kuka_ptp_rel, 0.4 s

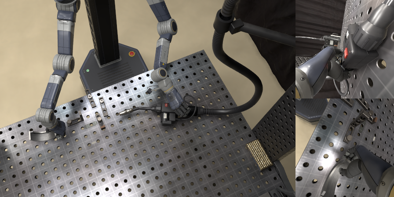R joints 31 62 6 31 0 -93 -112, 543 -523 884, -8 -53 -84, 19 82 -53, 32, tips 15 23 125, 21 71 125, 4 70 126, -13 71 122, -27 73 110. L joints 9 44 -51 57 -24 -53 25, 707 155 884, 38 56 -74, -92 32 -23, 50, tips 15 -15 124, 21 -80 125, 4 -80 126, -13 -74 121, -28 -74 110. Torso joints 621. Camera 1276 -364 2668, -36 19 -91, 41 91 3

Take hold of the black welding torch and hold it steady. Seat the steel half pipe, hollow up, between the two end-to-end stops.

R: PTP_REL {A1 -0.31, A2 -0.28, A3 -0.02, A4 -0.12, A5 0.03, A6 0.43, A7 0.29}
R: GRIP(27.0)
R: SET_thumb({thumb_x -0.1, thumb_y 5.0, thumb_z 0.0})
R: SET_index({index_x 0.0, index_y -4.4, index_z 0.2})
R: SET_middle({middle_x -0.5, middle_y -5.6, middle_z 0.3})
R: SET_ring({ring_x 0.0, ring_y -4.1, ring_z 0.0})
R: SET_little({little_x 0.0, little_y -2.7, little_z 0.0})
L: GRIP(34.4)
